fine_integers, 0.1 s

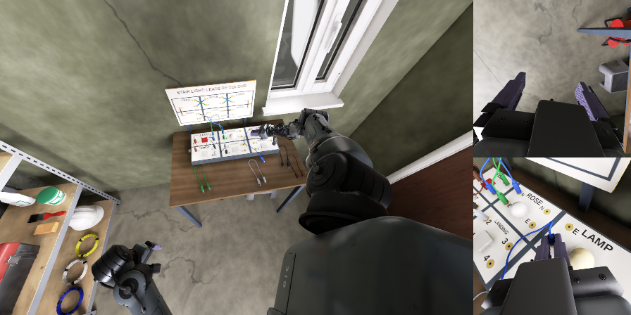R 338 -771 868, 81 -12 -58, -15 -99 0, 12. L 492 63 950, 0 0 -100, 0 -100 0, 94. Base. Head -69 57. Camera 185 -65 1670, 20 -50 -84, -93 -36 0
33782,-77063,86770,27256,-2047,14081,1178,49172,6278,95046,31414,1,-2,9400,0,0,0,-12002,9985

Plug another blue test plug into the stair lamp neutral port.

33790,-77056,85379,27268,-2091,13921,0,49185,6305,95055,31416,0,0,9400,25,8,3,-11988,9992
